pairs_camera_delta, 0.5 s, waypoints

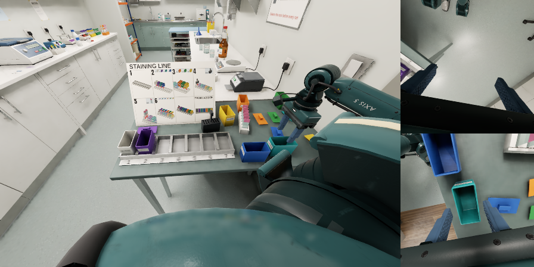R 326 -2 509, -1 71 71, -9 -70 71, 58. L -371 100 165, 0 71 70, -82 40 -40, 110. Base. Head -34 45. Camera 469, 0 -71 -70

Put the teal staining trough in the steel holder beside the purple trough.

R: position x=+12 y=+7 z=+8 rotation rx=+0.0 ry=+1.7 rz=+1.0 | L: position x=+0 y=+0 z=+0
